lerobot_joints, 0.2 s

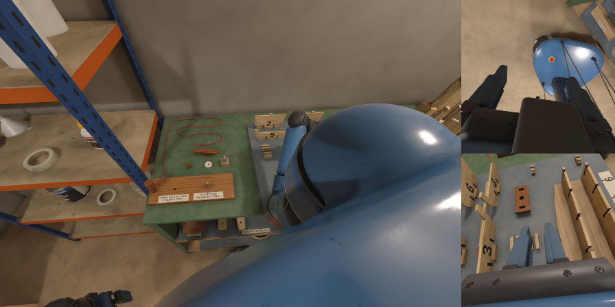R joints 54 15 107 -49 -94 -127, 227 -705 1011, -45 -67 -59, -83 55 0, 22. L joints 19 -22 137 0 -115 -19, 270 280 874, 0 0 -100, 0 -100 0, 94. Torso joints 685. Base. Head -38 53. Camera 89 -46 1602, 47 -37 -80, -62 -79 0
{"right_j1.pos": 54.1, "right_j2.pos": 15.2, "right_j3.pos": 106.6, "right_j4.pos": -49.2, "right_j5.pos": -94.3, "right_j6.pos": -127.1, "right_grip.pos": 24, "left_j1.pos": 18.9, "left_j2.pos": -22.3, "left_j3.pos": 136.9, "left_j4.pos": 0.0, "left_j5.pos": -114.5, "left_j6.pos": -18.9, "left_grip.pos": 100, "t1.pos": 684.5, "forward.pos": 0.0, "left.pos": 0.0, "turn_left.pos": 0.0, "pan.pos": -38.0, "tilt.pos": 52.9}

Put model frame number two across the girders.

{"right_j1.pos": 49.4, "right_j2.pos": 21.3, "right_j3.pos": 98.7, "right_j4.pos": -50.3, "right_j5.pos": -96.8, "right_j6.pos": -123.0, "right_grip.pos": 24, "left_j1.pos": 19.0, "left_j2.pos": -22.3, "left_j3.pos": 136.9, "left_j4.pos": 0.1, "left_j5.pos": -114.5, "left_j6.pos": -18.9, "left_grip.pos": 100, "t1.pos": 684.5, "forward.pos": 0.0, "left.pos": 0.1, "turn_left.pos": 0.0, "pan.pos": -38.0, "tilt.pos": 52.9}
